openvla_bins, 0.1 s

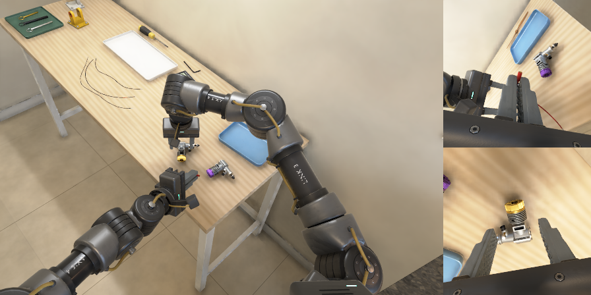R -135 -8 1082, -10 55 83, -99 2 -13, 55. L -80 78 893, 45 -36 81, -2 91 42, 4. Camera 920, 9 -63 -77

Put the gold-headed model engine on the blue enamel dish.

128 130 131 128 128 128 127 128 128 128 128 128 128 0
